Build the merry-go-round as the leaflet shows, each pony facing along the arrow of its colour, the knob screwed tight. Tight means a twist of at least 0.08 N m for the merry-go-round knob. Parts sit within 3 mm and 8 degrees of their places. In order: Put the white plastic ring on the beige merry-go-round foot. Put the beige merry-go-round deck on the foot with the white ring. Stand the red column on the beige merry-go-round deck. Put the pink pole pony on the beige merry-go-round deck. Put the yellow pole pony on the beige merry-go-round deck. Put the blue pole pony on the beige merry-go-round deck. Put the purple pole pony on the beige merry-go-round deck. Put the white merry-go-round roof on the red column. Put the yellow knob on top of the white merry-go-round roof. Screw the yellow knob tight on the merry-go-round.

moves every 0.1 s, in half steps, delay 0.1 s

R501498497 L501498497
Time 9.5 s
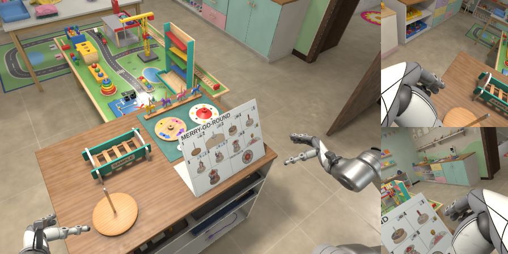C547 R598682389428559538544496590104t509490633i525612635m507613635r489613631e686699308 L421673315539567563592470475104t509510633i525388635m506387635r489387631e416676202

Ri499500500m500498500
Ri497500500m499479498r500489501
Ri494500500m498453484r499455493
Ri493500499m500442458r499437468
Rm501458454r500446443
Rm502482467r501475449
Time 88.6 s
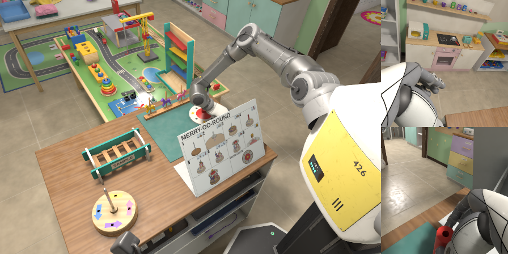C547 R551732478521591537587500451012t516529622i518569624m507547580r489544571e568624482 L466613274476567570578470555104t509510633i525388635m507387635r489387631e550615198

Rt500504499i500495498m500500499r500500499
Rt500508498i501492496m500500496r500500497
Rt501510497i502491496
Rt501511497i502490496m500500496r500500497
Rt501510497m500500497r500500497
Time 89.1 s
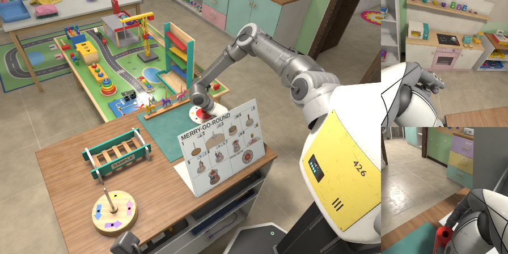C547 R551732478521591537587500451011t516531622i518568623m507547576r489544568e568624482 L466613274476567570578470555104t509510633i525388635m507387635r489387631e550615198

Rt500510498m500500497r500500497
Rt501510498m500500497r500500497
hold
Rt501510497m500500497r500501497
Rt500505499i500495499m500500499r500500499
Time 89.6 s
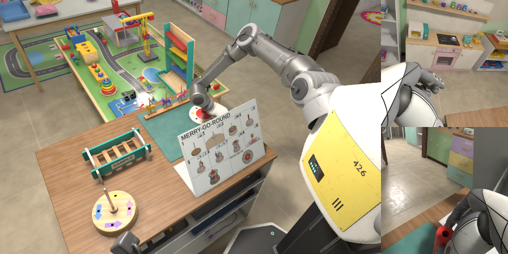C547 R551732478521591537587500451010t516531622i519568623m507547571r489544564e568624482 L466613274476567570578470555104t509510633i525388635m507387635r489387631e550615198

Rt500499500i500499500m500500501r500500501
Ri500500499m500500502
Rt500499500i501501499
hold
Rt500499500i500501500
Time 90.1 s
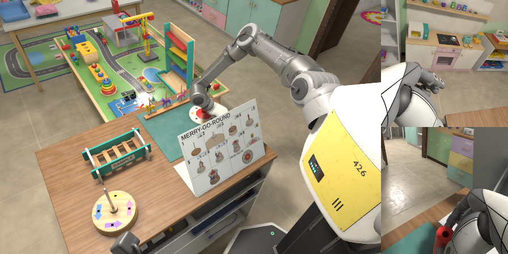C547 R551732478521591537587500451013t516529622i519570623m507547573r489544564e568624482 L466613274476567570578470555104t509510633i525388635m507387635r489387631e550615198

Rt499495500i499505500m500500501r500500501
Rt499494500i498508500m500500504r500499504
Rt500496500i499506500m500500505r500499505
Rt500499500m500500505r500500505
R503498501t500501500m500500504
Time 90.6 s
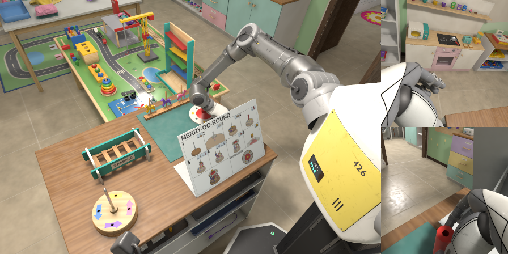C547 R551732478521591537587500451022t515524622i517577623m507547578r489543569e568624482 L466613274476567570578470555104t509510633i525388635m507387635r489387631e550615198

R503498503
Rr500500501
hold
R504498499t500502500i500498500
Rt501505500i500495500
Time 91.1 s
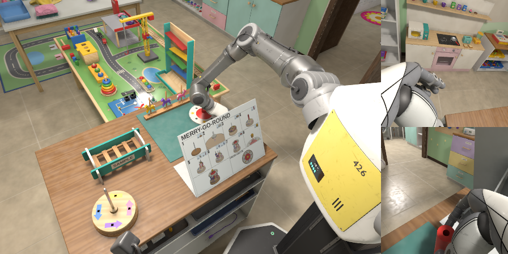C547 R551732478521591537587500451021t515525622i517577623m507547580r489543571e568624482 L466613274476567570578470555104t509510633i525388635m507387635r489387631e550615198

Rt501505500
Rt501505500i501495500
Rt501505500i501495500
Rt501505500i501495500
Rt500501500i500499500
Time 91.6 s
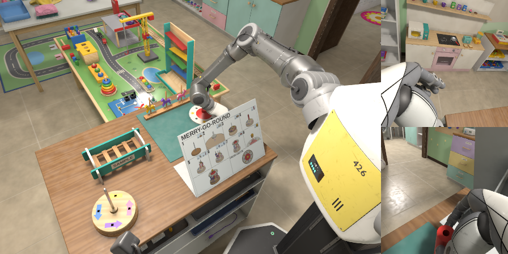C547 R551732478521591537587500451011t516531623i518570624m507547580r489543571e568624482 L466613274476567570578470555104t509510633i525388635m507387635r489387631e550615198

Rt500504498i500496498m500500499r500500499
Rt501508497i501493496m500500497r500500497
Rt501510497i502491496m500500496
Rt501509498r500500497
Rt500509498i501491497m500500497r500500497
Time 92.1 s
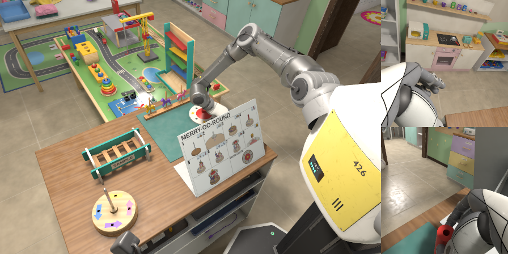C547 R551732478521591537587500451010t517532622i519569623m507547576r489543568e568624482 L466613274476567570578470555104t509510633i525388635m507387635r489387631e550615198

Rt501509498m500500497r500500497
Rt501509498m500500497r500500497
Rt501509497m500500497r500501497
hold
Rt501509497m500500497r500501497
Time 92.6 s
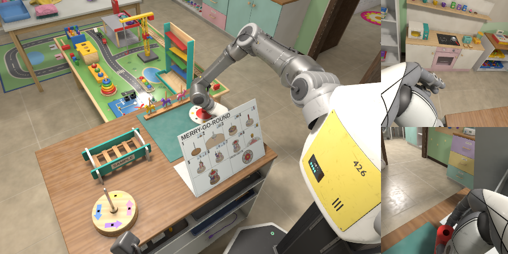C547 R551732478521591537587500451009t517533622i518569623m507547572r489544563e568624482 L466613274476567570578470555104t509510633i525388635m507387635r489387631e550615198

R502494499t500509498m500500497
R502476499t500509498m500501497r500501498
R502454499t500509498
R501436497t500509497m500501499r500502499
R499428496t500509497m500501499
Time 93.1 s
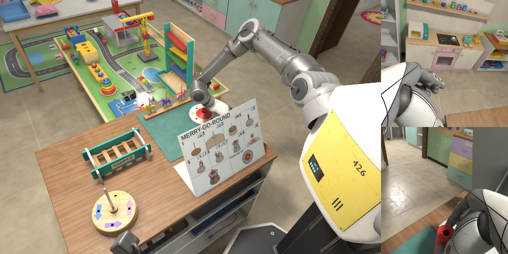C547 R551724478521591537587500451010t517532622i518569623m507548568r489546561e570617482 L466613274476567570578470555104t509510633i525388635m507387635r489387631e550615197

R481430495500492500500t500509497
R457438493500484500500t500509498
R428454487500474500500t500509498
R409470481500468500500t500509498
R404476479502464499500t500509497
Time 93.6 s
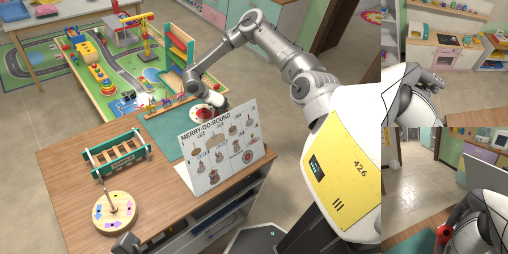C547 R536710476513591539595500467010t517532622i518569623m507549567r489547560e565613481 L466613274476567570578470555104t509510633i525388635m507387635r489387631e550615198

R405476477502464499500t500509497
R409474471502464499500t500509497
R413476469502464499500t500509498
R414476467503462501500t500509498
R415476464503462501500t500509498e437502469
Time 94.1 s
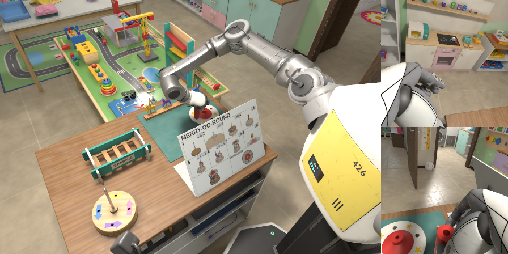C547 R510703469500591542600500501010t517532622i518569623m507549567r489547560e551620475 L466613274476567570578470555104t509510633i525388635m507387635r489387631e550615197

R418476461501462502500t500509497e433490466
R422476459501464502500t500509497e437488464
R426476458503464501500t500509497e438484462
R428476457503464501500t500509498e437478458
R431476454500464500500t500509498e444480460
